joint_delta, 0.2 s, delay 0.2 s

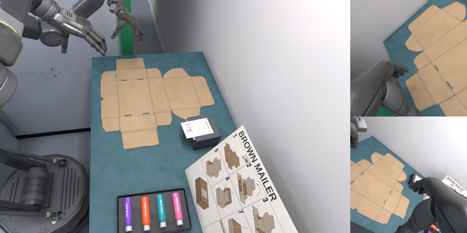R joints 112 13 -88 103 -105 91 -91, 432 44 1210, 0 0 -100, 100 0 0, 96, tips 15 -12 123, 21 106 124, 4 106 125, -13 107 122, -28 104 102. L joints 53 19 -4 74 19 -105 -2, 573 335 1047, -26 -1 -97, -97 0 26, 96, tips 15 12 123, 21 -106 124, 4 -106 125, -13 -107 122, -28 -104 102. Torso joints 386. Base. Camera 550 -601 1671, 20 58 -79, 97 -20 9

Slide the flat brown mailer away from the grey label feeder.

R500498500500500500501500 L499501501501501500499500 B492505507
